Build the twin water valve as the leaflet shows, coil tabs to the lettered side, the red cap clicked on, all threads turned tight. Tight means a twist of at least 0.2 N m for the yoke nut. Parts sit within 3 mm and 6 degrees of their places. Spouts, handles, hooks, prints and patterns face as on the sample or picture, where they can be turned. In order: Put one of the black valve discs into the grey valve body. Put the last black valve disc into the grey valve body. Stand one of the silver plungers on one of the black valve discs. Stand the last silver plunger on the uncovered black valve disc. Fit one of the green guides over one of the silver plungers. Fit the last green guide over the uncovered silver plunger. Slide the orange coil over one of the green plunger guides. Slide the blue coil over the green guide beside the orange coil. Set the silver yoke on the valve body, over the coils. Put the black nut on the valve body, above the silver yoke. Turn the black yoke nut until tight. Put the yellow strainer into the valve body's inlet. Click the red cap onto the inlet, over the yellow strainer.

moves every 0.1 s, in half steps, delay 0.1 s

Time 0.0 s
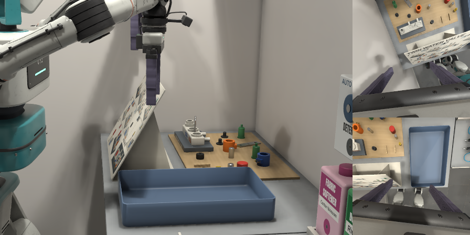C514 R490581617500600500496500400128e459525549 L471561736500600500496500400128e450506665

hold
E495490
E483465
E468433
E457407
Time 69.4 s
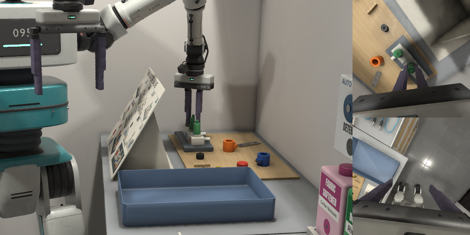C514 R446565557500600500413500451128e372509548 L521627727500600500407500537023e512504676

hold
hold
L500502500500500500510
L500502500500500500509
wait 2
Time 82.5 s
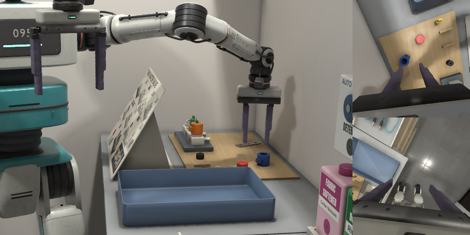C514 R446565557500600500413500451128e372510548 L569627675499600501400499498056e513531633

L525518480498472498500
L517518487500482500500
L510520493
L504516498
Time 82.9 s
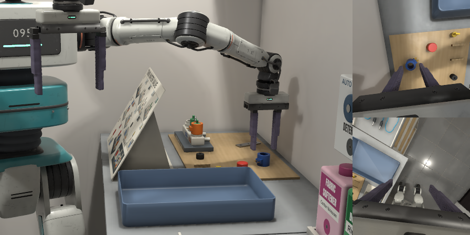C514 R446565557500600500413500451128e372510548 L574631671499600500402500478056e515536634

L502508500
hold
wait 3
L500508500
L500518500500498498500
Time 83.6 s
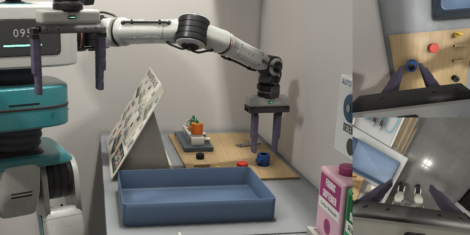C514 R446565557500600500413500451128e372510548 L575633671500600500402500478056e515538634

L500522500
L500518500500500500500
L500510500
hold
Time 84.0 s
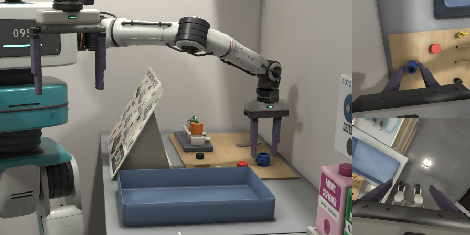C514 R446565557500600500413500451128e372510548 L575637671500600500403500478056e515540635

hold
L500500500500500500460
L500500500500500500460
L500500500500500500460
hold
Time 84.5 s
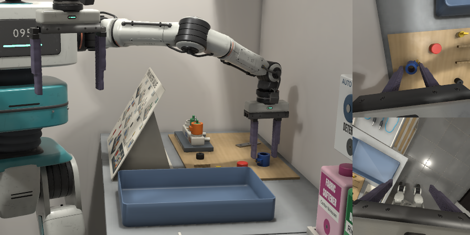C514 R446565557500600500413500451128e372510548 L575637671500600500403500478055e515540635

L500500500500500500460
L500500500500500500490
L500500500500500500490
L500500500500500500490
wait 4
L500486502
L496468504
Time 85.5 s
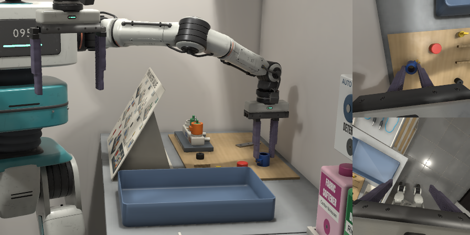C514 R446565557500600500413500451128e372510548 L575637671500600500403500478039e515540635

L487444511500502500500
L475426524500504500500
L459428545500508500500
L442444562500514502500
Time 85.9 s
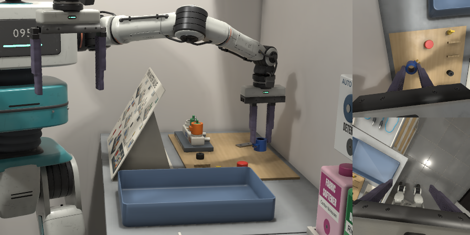C514 R446565557500600500413500451128e372510548 L572626674501600500402501479039e514533633

L432460572500522502500
L428470574500528502500
L426474577500528502500e500458526
L426474577502528502500e500458532
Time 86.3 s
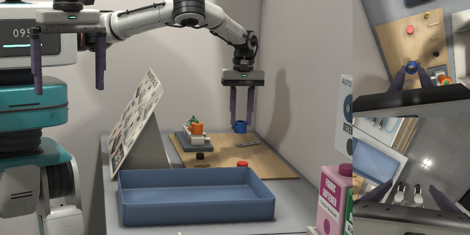C514 R446565557500600500413500451128e372510548 L556615691501600499400501497039e512522635

L426474577502530502500e500464534
L426474575500530502500e502470538
L428474574500530502500
L428476576500530500500
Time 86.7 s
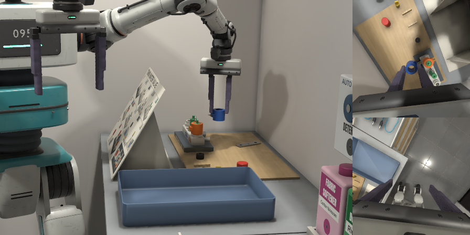C514 R446565557500600500413500451128e372510548 L541610706500600500401500516039e512514643

L430476574502526500500
L432482570502520502500
L447506555500514502500
L466530538
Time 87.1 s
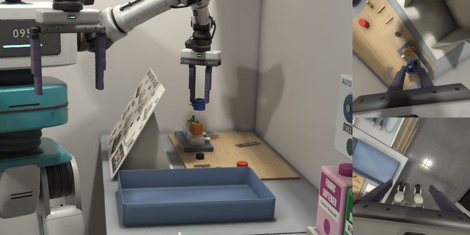C514 R446565557500600500413500451128e372510548 L524606723500600500407500536039e513509654

L483538519502502500500
L494534504
L500518500
L500504500
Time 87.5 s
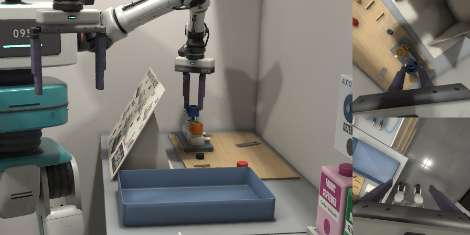C514 R446565557500600500413500451128e372510548 L521613727500600500407500538039e515510660

hold
hold
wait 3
L502504500
L502510500
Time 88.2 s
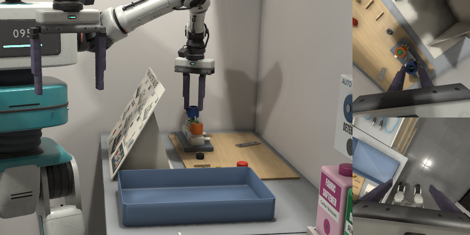C514 R446565557500600500413500451128e372510548 L521613727500600500407500538039e515511661

L500518500
L500528500
L500534500
L500534500
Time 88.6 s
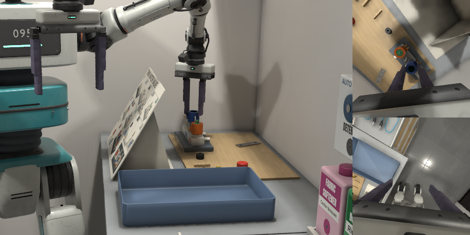C514 R446565557500600500413500451128e372510548 L521618727500600500407500538039e516512662

L500526500
L500518500
L500508500
hold
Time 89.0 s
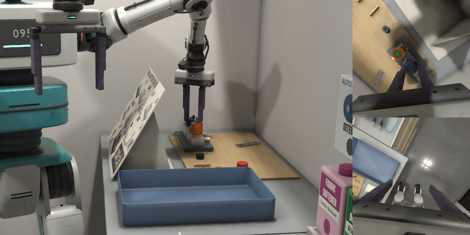C514 R446565557500600500413500451128e372510548 L521624727500600500407500538039e517514665

hold
L500502500498500502510
L500502500498500502509
L500502500500500500500
hold
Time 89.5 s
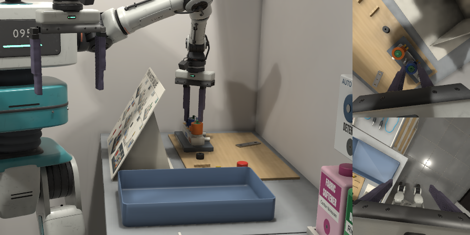C514 R446565557500600500413500451128e372510548 L521624727499600500407500538039e517514665

hold
L500500500
L500492500
L502478500
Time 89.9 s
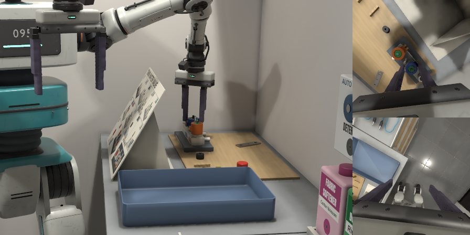C514 R446565557500600500413500451128e372510548 L521624727500600500407500538048e517514665

L506462500500500500494
L514446499
L522448499500494500500
L528466498500484500500
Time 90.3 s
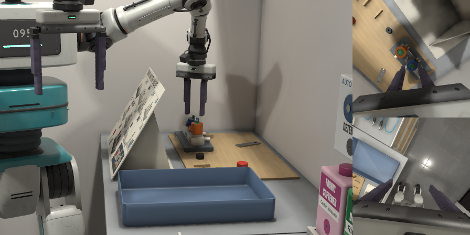C514 R446565557500600500413500451128e372510548 L523616727500600500407500538042e516512662

L534486498500474500500
L542500497500462500500
L546512497500446500500
L548522499500434498500
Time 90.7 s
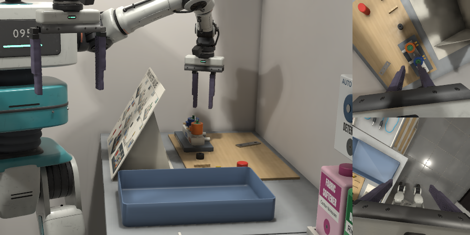C514 R446565557500600500413500451128e372510548 L529611727500600500403500523042e517514659

L546528499500428498500
L546530497500424500500
L546532497500422500500
L546532497500422498500
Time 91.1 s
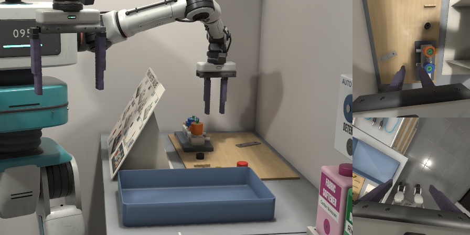C514 R446565557500600500413500451128e372510548 L541617726499600500406499467042e519521660

L546530499502422498500
L546530499502422498500
L546532499500422498500
L546532499500422500500
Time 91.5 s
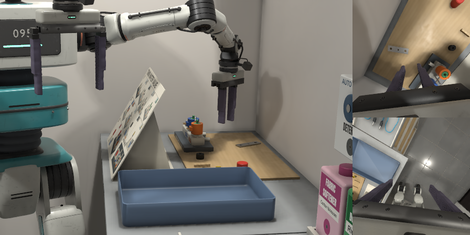C514 R446565557500600500413500451128e372510548 L551624726500600500441500420042e522529662

L546530497500422500500
L544530497500422498500
L542530499502424498500
L540528500502428498500
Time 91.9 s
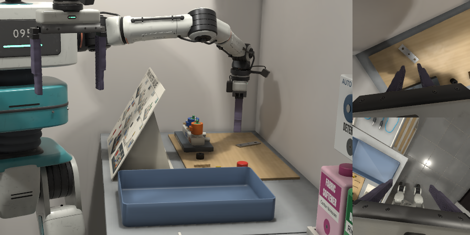C514 R446565557500600500413500451128e372510548 L560630725499600500488500401042e523537666

L534522498500436498500
L526518498500448498500
L520512499500464500500
L512508499500476500500
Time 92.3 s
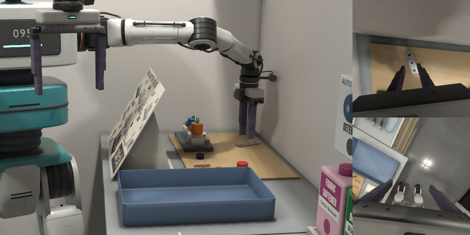C514 R446565557500600500413500451128e372510548 L568636725500600500542500409042e523543670

L506504500500486498500
hold
hold
hold
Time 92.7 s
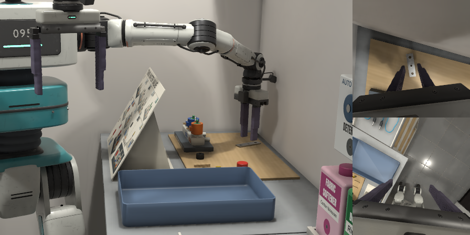C514 R446565557500600500413500451128e372510548 L570637725500600500553500415042e523544672

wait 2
L500512500
L498522500498502500500
L498526502
L500524502
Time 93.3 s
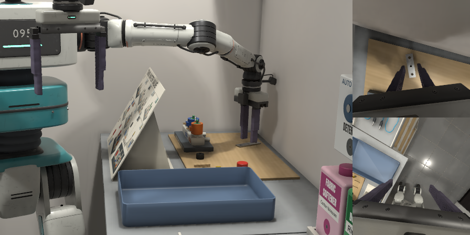C514 R446565557500600500413500451128e372510548 L570640725500600500552500415042e523545673

L500516502
hold
hold
L500498500500500500460
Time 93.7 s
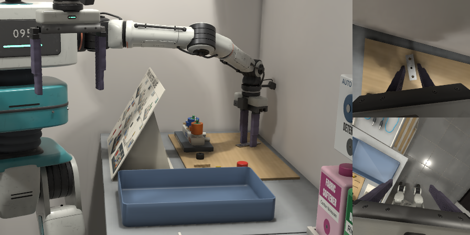C514 R446565557500600500413500451128e372510548 L570643725500600499552499414042e523547674

L500500500500500500460
L500500498500500500460
hold
L500500500500500500465
hold
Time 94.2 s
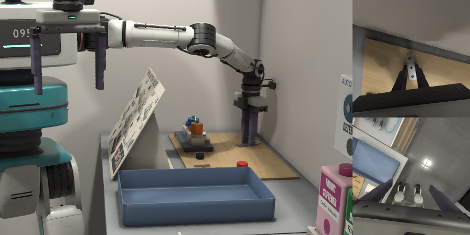C514 R446565557500600500413500451128e372510548 L570643725500600499552499415026e523547674

hold
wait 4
L498486500
L496468500
L490450497500504500500
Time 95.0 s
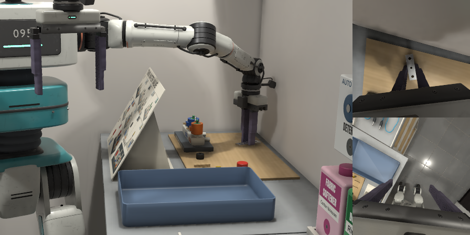C514 R446565557500600500413500451128e372510548 L570641725500600499552499415026e523546673

L482438497500508502500
L472440496500522502500
L462448494500536500500
L453458493500554500500
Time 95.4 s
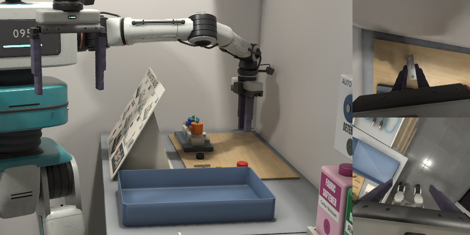C514 R446565557500600500413500451128e372510548 L566630724500600500544500410026e523539667

L447464493500568502500
L442472493500576502500
L440476494500580502500
L440476494502580502500
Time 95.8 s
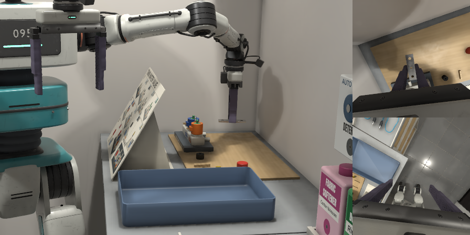C514 R446565557500600500413500451128e372510548 L553621723500600500490500400026e522531660

L442474493500580502500
L442476493500580502500
L440476494500580502500e485458487
L441476491500580500500
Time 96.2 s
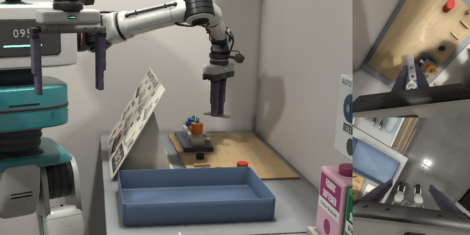C514 R446565557500600500413500451128e372510548 L541616721500600500441500419026e519523654

L443476491500580500500
L447480493500570502500
L456484495500556502500
L466496496500540502500
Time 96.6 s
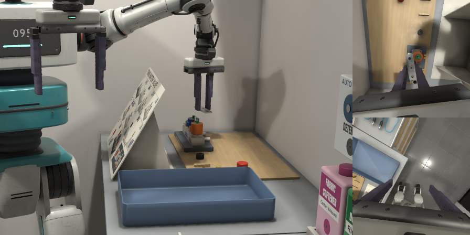C514 R446565557500600500413500451128e372510548 L529611720501600500407501464026e515514652

L476508497500524502500
L486520499
L494526498500502500500
L498518500
